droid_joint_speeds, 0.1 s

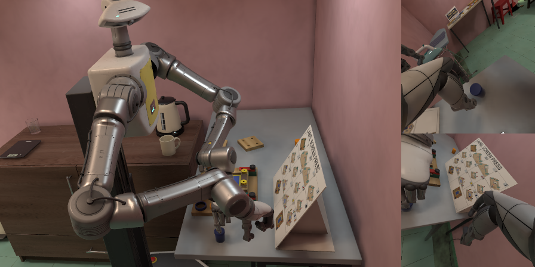R joints -9 70 -7 121 75 -51 -18, 465 -442 151, 0 0 -100, 74 67 0, 17, tips 16 27 122, 17 75 123, 7 47 80, -11 43 71. L joints 63 0 -95 92 48 -42 18, 352 -296 73, 0 0 -100, 14 99 0, 32, tips 13 -18 134, 16 -84 135, 7 -47 81, -11 -43 71. Torso joints 910. Base. Camera 399 -1259 922, -7 89 -45, 99 3 -11

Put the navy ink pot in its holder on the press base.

[0.00, 0.00, 0.00, 0.00, 0.00, 0.00, 0.00, 0.83, 0.000, 0.000, 0.000, 0.000, 0.000, 0.000, 0.000, 0.000, 0.000, 0.000, 0.000, 0.000, -0.12, -0.09, -0.08, -0.17, -0.08, 0.08, -0.04, 0.74, -0.005, 0.013, 0.005, 0.000, 0.000, 0.000, 0.000, 0.000, -0.012, 0.000, 0.000, 0.000, 0.000, 0.000, 0.000, 0.00]
